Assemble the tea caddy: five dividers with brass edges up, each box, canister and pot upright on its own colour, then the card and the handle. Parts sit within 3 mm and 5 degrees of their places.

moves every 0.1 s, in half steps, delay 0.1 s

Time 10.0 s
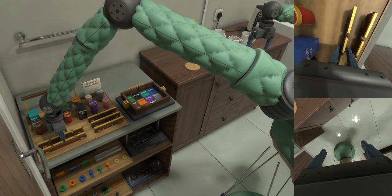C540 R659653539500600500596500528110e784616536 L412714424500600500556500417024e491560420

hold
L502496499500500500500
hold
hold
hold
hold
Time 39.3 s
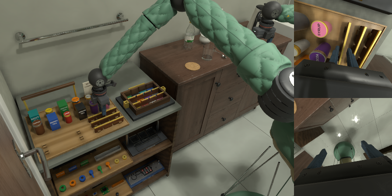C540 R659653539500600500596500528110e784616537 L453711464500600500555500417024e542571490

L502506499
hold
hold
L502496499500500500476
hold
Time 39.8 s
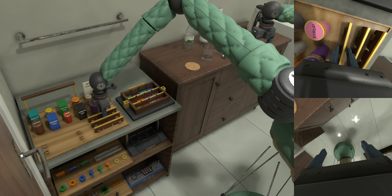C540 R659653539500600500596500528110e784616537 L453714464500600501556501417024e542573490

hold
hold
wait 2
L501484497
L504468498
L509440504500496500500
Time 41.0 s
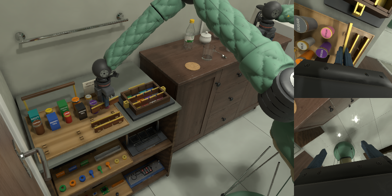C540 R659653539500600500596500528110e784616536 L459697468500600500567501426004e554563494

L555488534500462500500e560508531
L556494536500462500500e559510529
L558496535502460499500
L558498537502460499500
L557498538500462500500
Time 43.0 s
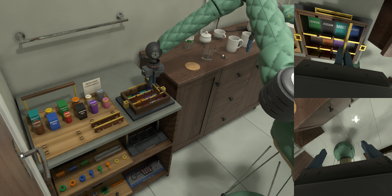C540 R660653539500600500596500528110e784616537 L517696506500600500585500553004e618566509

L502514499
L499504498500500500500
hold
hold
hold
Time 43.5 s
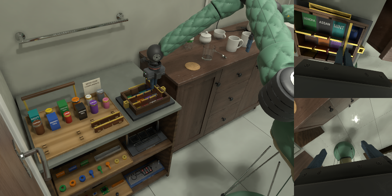C540 R660653539500600500596500528110e784615537 L518699507500600500583500556004e619568509

hold
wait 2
L496498497
L495500496
L495500496
hold
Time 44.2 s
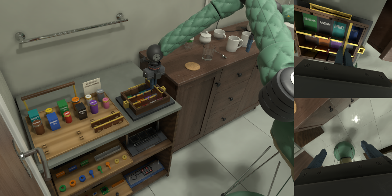C540 R660653539500600500596500528110e784616537 L517699506500600500583500555004e618568510

hold
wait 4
L499506498
L499514498
L501518497
L501520497
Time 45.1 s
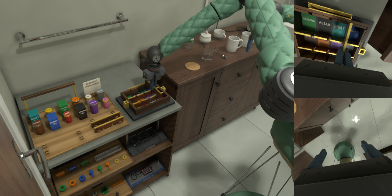C540 R660653539500600500596500528110e784616537 L517702506500600500583500556004e618569510

L499524498
L499528498
L499528498
L499526498
L498522496e485526506
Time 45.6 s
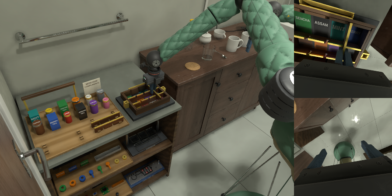C540 R660653539500600500596500528110e784615537 L517709507500600500583500556004e616575511

L498514496e488518504
L499506498e490514503
hold
L501500497
hold
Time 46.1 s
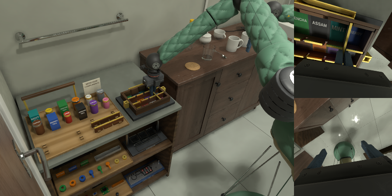C540 R660653539500600500596500528110e784615537 L517711507500600500583500555004e614575512

hold
hold
L499500498499498498511
hold
L499500498500500500500
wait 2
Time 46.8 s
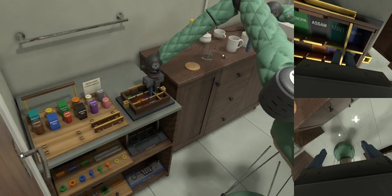C540 R660653539500600500596500528110e784615537 L517712507500600500583500556015e614576512

hold
hold
L498486496
L497470495500502500500
L488446486500510500500
L478434476500518500500
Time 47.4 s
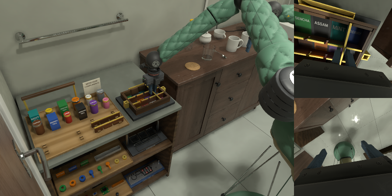C540 R660653539500600500596500528110e784615537 L517708506500600500584500555015e615574511

L463438465500526500500
L452452458500534500509e455478493
L447472452499540498500e442484493
L447484452500540500500
L449494452500538500500
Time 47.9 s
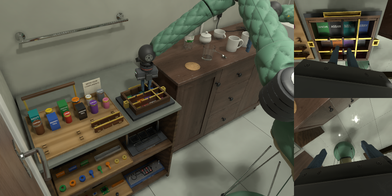C540 R659653539500600500596500528110e784616537 L505695496500600500597500526024e604564508

L449496452500538500500
L449498452500540500500
L448498451500540500500
L448498451500538500500
L449498452500538500500e437504489
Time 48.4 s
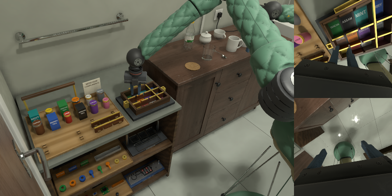C540 R660653539500600500596500528110e784615536 L493695485500600500600500494024e592563507

L449498452500538500500
L449498452500540500500
L449500452500538500500
L450498454500538500500
L449496452501538502500
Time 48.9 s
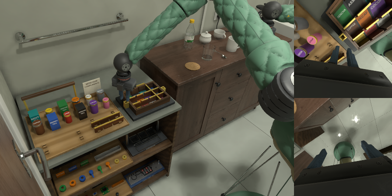C540 R659653539500600500596500528110e784615536 L479695474500600500592500460024e575562502

L450496454501538502500e440506478
L448498451500540500500e439506476
L451498451500540500500e442510477
L452502453500538500500e446514479
L453508455500536500500e443518479
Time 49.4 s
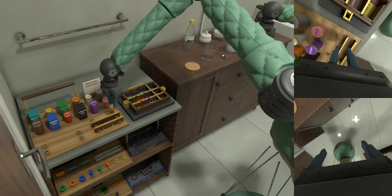C540 R659653539500600500596500528110e784615537 L465696461500600500570500428024e556561494

L461524462500532500500e447528481
L470536471501524502500e458536489
L484536484499514503500e474538498
L494524494
L502510499
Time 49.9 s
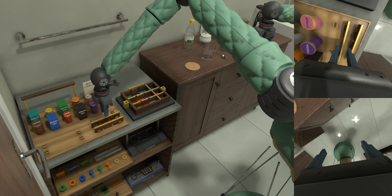C540 R659653539500600500596500528110e784615536 L458703455500600500556500417024e546564490

L504500498500500500500
hold
hold
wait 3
L504494500
hold
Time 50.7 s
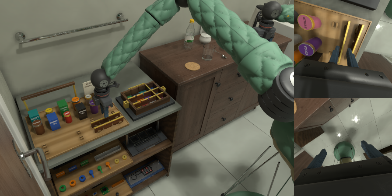C540 R659653539500600500596500528110e784615537 L458704455500600500556500417024e546566490

hold
L504496498
hold
hold
L502506499
L502518499
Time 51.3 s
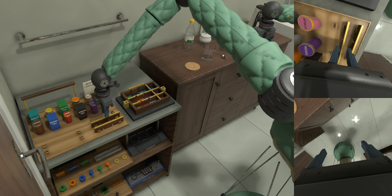C540 R659653539500600500596500528110e784615537 L458704455500600500556500417024e546565490

L502532499
L502538499
L502536499
L502524499
L502510499
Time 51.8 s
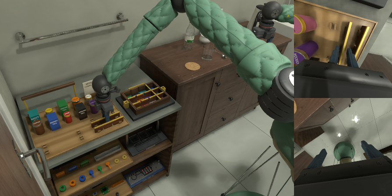C540 R659653539500600500596500528110e784615537 L458713455500600500556500417024e543571491

hold
hold
L502494499500500500476
hold
hold
hold
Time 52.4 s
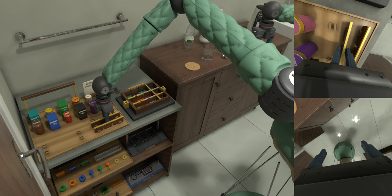C540 R659653539500600500596500528110e784615537 L458714455500600500556500417005e543572491

hold
hold
L502484499
L502468499
L506440503501496502500
L515422510501488502500
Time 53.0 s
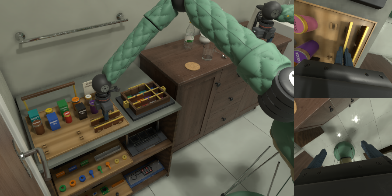C540 R659653539500600500596500528110e784615536 L458708456500600500556500417004e545568491

L528422521500476500500
L538438532500466500500e559478525
L544460535499462498500e561492528
L542476536500462500500
L542488536500462500500
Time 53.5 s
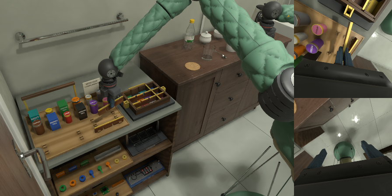C540 R659653539500600500596500528110e784616537 L467695464499600500577500437004e560561496

L543494538502460499500
L545498537502460499500
L542498536500462500500
L543496538500462500500
L543496538500460500500
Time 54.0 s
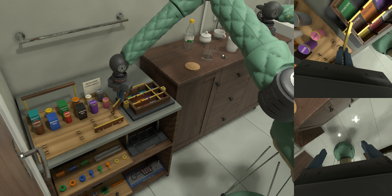C540 R659653539500600500596500528110e784616537 L477695472500600500593500464004e571562501

L543496538500460500500e550516521
L542498536502460499500
L541498534502462499500
L541498534500462500500
L541498537500462500500
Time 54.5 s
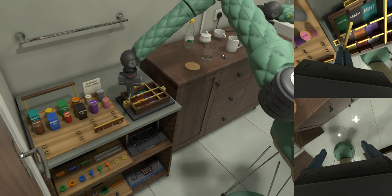C540 R660653539500600500596500528110e784615537 L490694483500600500600500503004e588563506

L541498537500462500500
L542498536500460500500
L542498536500460500500
L542498536502460499500e546514509
L540500535502462499500e543514508
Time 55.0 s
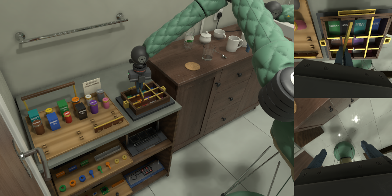C540 R660653539500600500596500528110e784615537 L500694492499600500594501535004e600566508

L532508530502468499500e534520509
L527516524500474500500e528526510
L517522514500484500500
L507520505500492500500
L500514500
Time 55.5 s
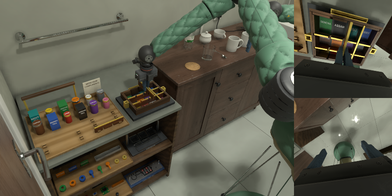C540 R660653539500600500596500528110e784615537 L508698499500600500583500555004e609568510

L498504496
hold
hold
L499498498
hold
hold
